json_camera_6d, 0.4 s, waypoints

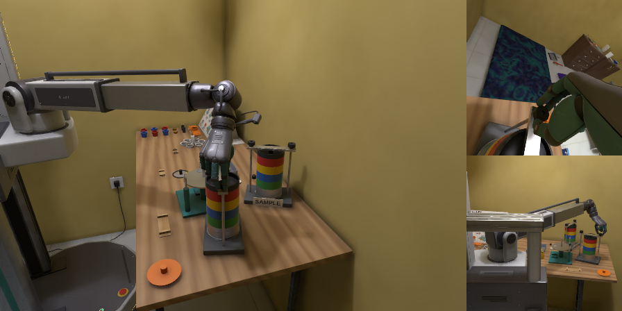R -26 68 730, 1 91 41, -23 40 -89, 23, tips 15 29 121, 25 66 123, 5 68 123, -8 30 73, -17 31 64. Base. Camera 1376, 0 -91 -40
{"arm": {"position": [-0.026, 0.068, 0.730], "rotation": [0.973, 0.088, -0.213, -0.231, 0.396, -0.889], "gripper": 0.023, "thumb": [0.015, 0.029, 0.121], "index": [0.025, 0.066, 0.123], "middle": [0.005, 0.068, 0.123], "ring": [-0.008, 0.030, 0.073], "little": [-0.017, 0.031, 0.064]}, "base": [0.000, 0.000, 0.000]}

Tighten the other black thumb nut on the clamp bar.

{"arm": {"position": [-0.027, 0.068, 0.730], "rotation": [0.802, -0.241, 0.546, 0.597, 0.329, -0.731], "gripper": 0.029, "thumb": [0.015, 0.027, 0.121], "index": [0.024, 0.069, 0.123], "middle": [0.005, 0.071, 0.123], "ring": [-0.008, 0.031, 0.073], "little": [-0.016, 0.031, 0.063]}, "base": [0.000, 0.000, 0.000]}
